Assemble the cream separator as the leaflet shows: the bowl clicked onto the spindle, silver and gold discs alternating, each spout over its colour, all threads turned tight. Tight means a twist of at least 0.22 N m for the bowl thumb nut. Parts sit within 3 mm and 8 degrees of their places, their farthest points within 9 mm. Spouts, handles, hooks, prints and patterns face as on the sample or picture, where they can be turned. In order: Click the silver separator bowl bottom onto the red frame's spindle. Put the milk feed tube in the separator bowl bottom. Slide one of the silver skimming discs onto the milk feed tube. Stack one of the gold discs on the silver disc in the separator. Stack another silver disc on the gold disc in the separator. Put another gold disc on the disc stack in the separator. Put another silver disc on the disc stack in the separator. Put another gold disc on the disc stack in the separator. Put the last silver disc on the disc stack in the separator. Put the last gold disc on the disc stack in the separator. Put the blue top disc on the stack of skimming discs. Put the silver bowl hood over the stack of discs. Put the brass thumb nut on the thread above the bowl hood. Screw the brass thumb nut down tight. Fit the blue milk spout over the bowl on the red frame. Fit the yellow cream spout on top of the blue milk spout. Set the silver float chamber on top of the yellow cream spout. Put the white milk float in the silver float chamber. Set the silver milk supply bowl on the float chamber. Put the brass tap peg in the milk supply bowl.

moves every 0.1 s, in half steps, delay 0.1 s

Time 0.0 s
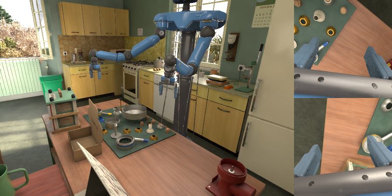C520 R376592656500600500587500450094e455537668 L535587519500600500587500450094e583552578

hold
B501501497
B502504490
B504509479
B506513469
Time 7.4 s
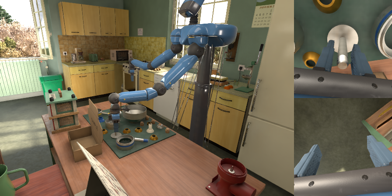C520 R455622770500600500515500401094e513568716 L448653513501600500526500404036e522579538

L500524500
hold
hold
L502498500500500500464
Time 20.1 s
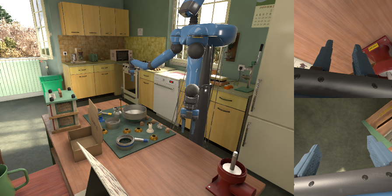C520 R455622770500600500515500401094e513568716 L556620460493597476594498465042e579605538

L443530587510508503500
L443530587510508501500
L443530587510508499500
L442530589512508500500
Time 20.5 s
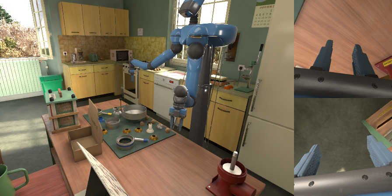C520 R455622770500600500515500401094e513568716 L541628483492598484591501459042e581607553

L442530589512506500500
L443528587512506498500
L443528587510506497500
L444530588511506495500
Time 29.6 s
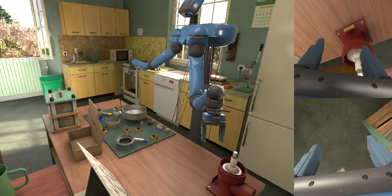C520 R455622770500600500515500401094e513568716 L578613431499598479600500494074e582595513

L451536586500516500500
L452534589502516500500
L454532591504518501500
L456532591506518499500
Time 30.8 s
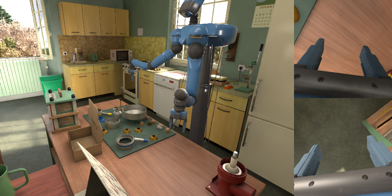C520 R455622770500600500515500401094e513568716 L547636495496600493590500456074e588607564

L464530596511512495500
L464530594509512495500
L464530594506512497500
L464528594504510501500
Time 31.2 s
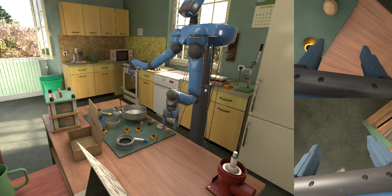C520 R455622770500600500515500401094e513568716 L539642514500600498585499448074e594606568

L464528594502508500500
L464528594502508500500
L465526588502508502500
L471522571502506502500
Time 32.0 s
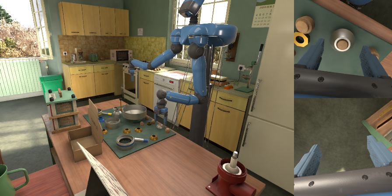C520 R455622770500600500515500401094e513568716 L527651547500600500580500439074e605605563

L500500498500502500500
hold
L500500500500500500500
L500502500
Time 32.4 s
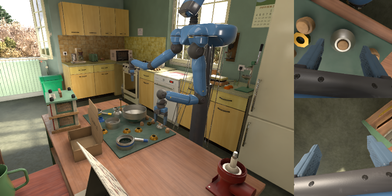C520 R455622770500600500515500401094e513568716 L527652547500600500579500439074e605605563

L500518500
L500534500
L500536500
L500532498
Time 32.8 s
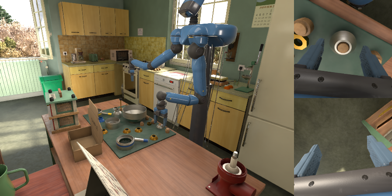C520 R455622770500600500515500401094e513568716 L527656547500600500579500439074e605605563

L500518498
L502504500
hold
L500500500500500500476
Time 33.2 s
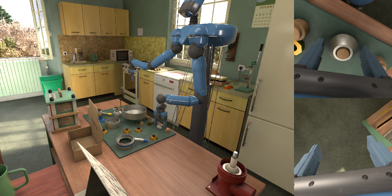C520 R455622770500600500515500401094e513568716 L527660547500600500579500439074e605605563

hold
hold
hold
hold
hold
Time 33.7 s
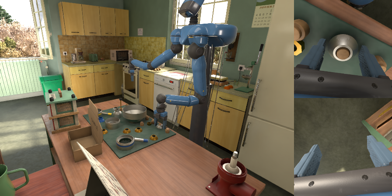C520 R455622770500600500515500401094e513568716 L527660547500600500579500439059e605605563

hold
hold
hold
L500500500500500500490
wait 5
L500474500
L502448498
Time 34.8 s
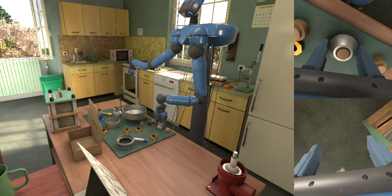C520 R455622770500600500515500401094e513568716 L527659547500600500579500439058e605605563

L506438487500498500500
L510440471
L519452444500496500500
L528464421500494500500
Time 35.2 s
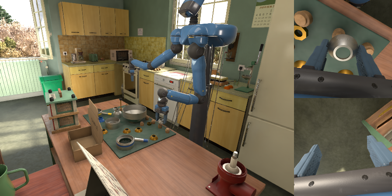C520 R455622770500600500515500401094e513568716 L530645540500600500580501441058e603605565

L532470409498492500500
L534472404496490501500
L537472402493490505500
L535472402491490507500
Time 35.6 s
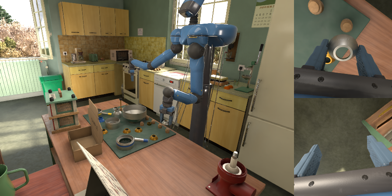C520 R455622770500600500515500401094e513568716 L536639522498600499584502446058e598606569

L535470402487488504500
L537470402487488504500
L539470402487488504500
L539470402487486504500
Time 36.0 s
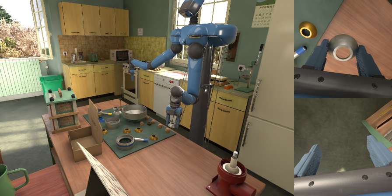C520 R455622770500600500515500401094e513568716 L544633500493599491588502453058e590607567

L539470402488484502500
L541470402488484502500
L540468404488482502500
L542468405488482500500
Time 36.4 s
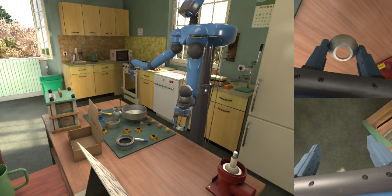C520 R455622770500600500515500401094e513568716 L554625476492598480594501465058e582607553

L542468405490482499500
L544468407492482501500
L546466407494482501500
L546466409496482501500
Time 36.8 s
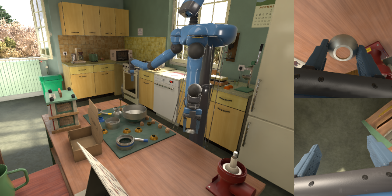C520 R455622770500600500515500401094e513568716 L563619458494597474597500477058e580605541

L546466411496482499500
L548466411498484500500
L547466413500486500500
L549466414502486500500
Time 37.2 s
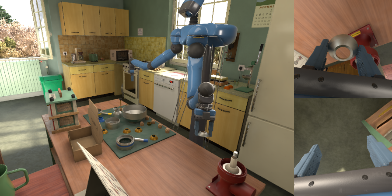C520 R455622770500600500515500401094e513568716 L575610436498596473600500491058e581598518

L549466416504486499500
L549468417508486499500
L550476422514488500500
L547486429522490501500
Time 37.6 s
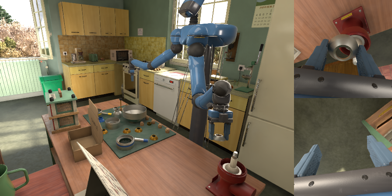C520 R455622770500600500515500401094e513568716 L586604417500598480600500501058e585585499

L539502445528492502500
L529516459528494502500
L524522467518496500500
L522520469508496499500
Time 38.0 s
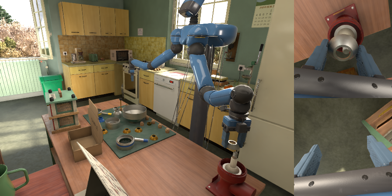C520 R455622770500600500515500401094e513568716 L594606407500600500600500506058e589568484

L513512479
hold
hold
hold
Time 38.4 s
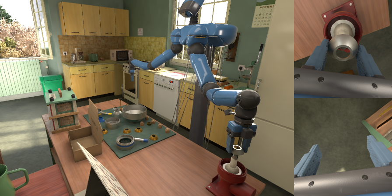C520 R455622770500600500515500401094e513568716 L596608404500600500600500507058e590565482

L500512500
L500528500
L502548500
L500562500
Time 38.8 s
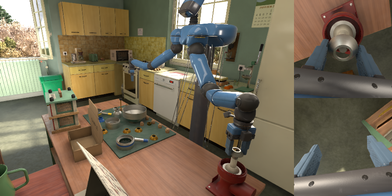C520 R455622770500600500515500401094e513568716 L595612404500600500600500507058e590566482

L500566500
L500564500
L500552500
L500538500498500500510
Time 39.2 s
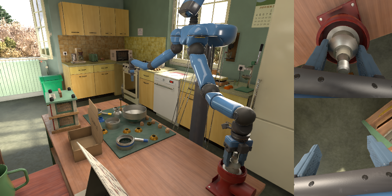C520 R455622770500600500515500401094e513568716 L595628404500600501600500507058e590567483

L500518500
hold
L500498500
hold
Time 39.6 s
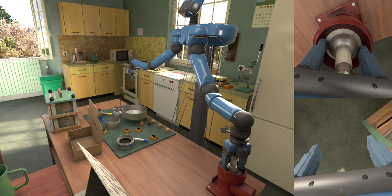C520 R455622770500600500515500401094e513568716 L595630404500600500600500507068e590568484

hold
L500474502
L495448507
L483432522500502500500
L473430537502502500506
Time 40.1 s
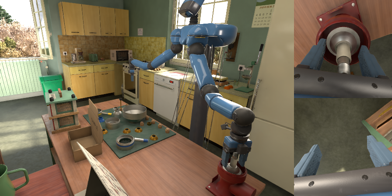C520 R455622770500600500515500401094e513568716 L595625405500600499600500507068e589569485

L463454550500502500500
L454488559500504500500
L445516568496506501500
L440530573490506501500
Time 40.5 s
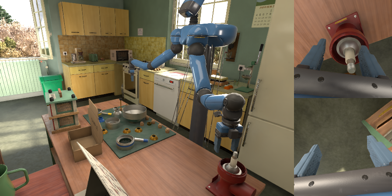C520 R455622770500600500515500401094e513568716 L586615417500600498600500505070e584582496

L438534577488506500500
L438534579492506501500
L437534581496508501500
L437534581498508502500
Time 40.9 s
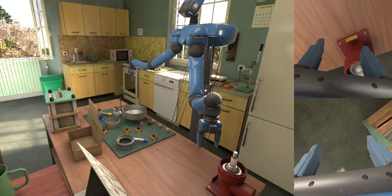C520 R455622770500600500515500401094e513568716 L573622432500600491600500500074e580594511

L440534579502510502500
L440534579504510502500
L439534581504510501500
L439534581506510499500
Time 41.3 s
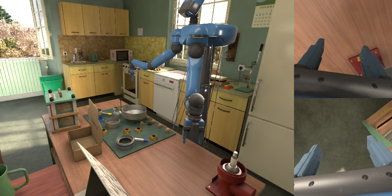C520 R455622770500600500515500401094e513568716 L559629450498600491600501493074e577601527

L439532581508510499500
L439532581508508499500
L439532581508508499500
L439534581508508499500
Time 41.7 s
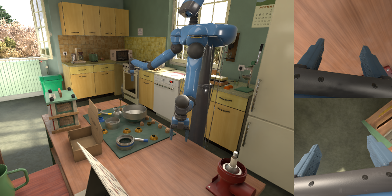C520 R455622770500600500515500401094e513568716 L546636468499600495599500486074e576605540

L439534581506508499500
L439532581504508499500
L439532581502508500500
L440532579502506502500
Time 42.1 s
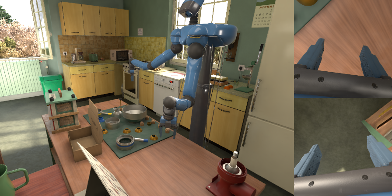C520 R455622770500600500515500401094e513568716 L530645489501600500598499479074e578607551

L440532579502506502500
L442530575
L452524560500504500500
L466518542
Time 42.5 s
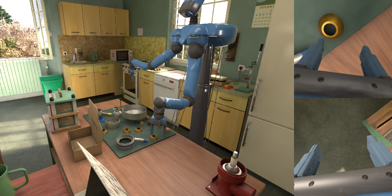C520 R455622770500600500515500401094e513568716 L519651504500600500597500476074e579607554

L481510522
hold
hold
hold
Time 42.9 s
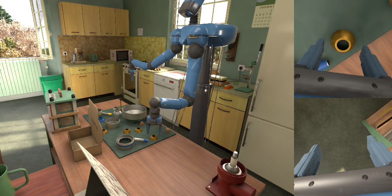C520 R455622770500600500515500401094e513568716 L514654510501600500597499474074e579607555

hold
hold
L500516500
L500534500
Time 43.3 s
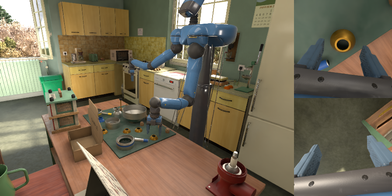C520 R455622770500600500515500401094e513568716 L514654510500600500597500474074e579607555

L500538500
L500530500
L500516500
hold
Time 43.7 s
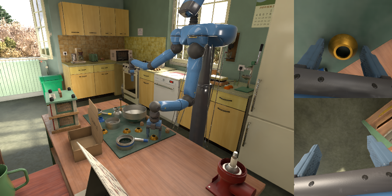C520 R455622770500600500515500401094e513568716 L514661510500600500597500474074e579607555

L502500500
L502500500500500500476
hold
hold
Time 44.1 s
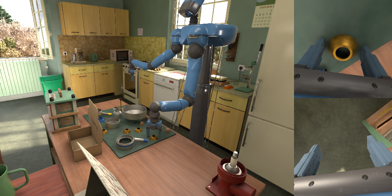C520 R455622770500600500515500401094e513568716 L514662510500600500597500474074e579607555

hold
hold
hold
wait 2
L508480487
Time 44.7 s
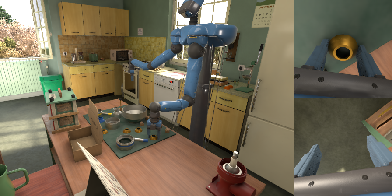C520 R455622770500600500515500401094e513568716 L514662510500600500597500474059e579607555

L520458472
L539452450500496500500
L555456430500494500500
L560458421500496500500
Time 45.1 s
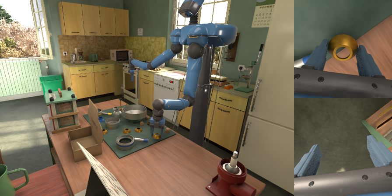C520 R455623770500600500515500401094e513568716 L520653501500600500597500476059e579607554

L561458419500496500500
L561456419498494498500
L563458419498492498500
L563458419496492501500
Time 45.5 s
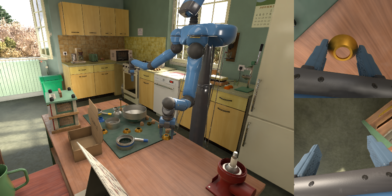C520 R455622770500600500515500401094e513568716 L534644484500600500598500480059e577606549

L561458417492492503500
L561456415490490503500
L561456415488490502500
L561458417488490502500
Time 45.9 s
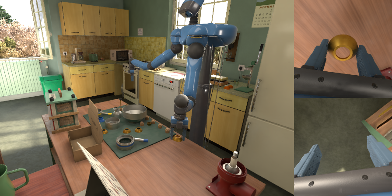C520 R455622770500600500515500401094e513568716 L549633463497600493599502488059e576604537

L561458417490490501500
L561456417492490499500
L563456417492490499500
L563458419492492499500
